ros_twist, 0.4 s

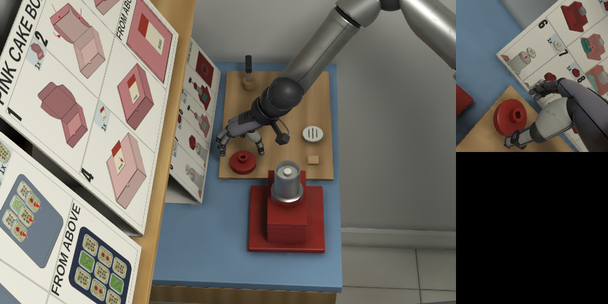R 568 -250 58, -1 0 -100, 99 -16 -1, 72, tips 12 -3 105, 20 81 105, 5 81 105, -9 34 55. Base. Camera 615 860 1352, -1 -65 -76, -100 7 -4

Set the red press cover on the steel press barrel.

twist: {linear: {x: -0.001, y: 0.001, z: -0.076}, angular: {x: 0.00, y: -0.02, z: 0.00}}
gripper: {position: 0.072}
thumb: {thumb_x: 0.000, thumb_y: 0.000, thumb_z: 0.000}
index: {index_x: 0.000, index_y: 0.000, index_z: 0.000}
middle: {middle_x: 0.000, middle_y: 0.000, middle_z: 0.000}
ring: {ring_x: 0.000, ring_y: 0.000, ring_z: 0.000}
cmd_vel: {linear: {x: 0.000, y: 0.000}, angular: {z: 0.000}}
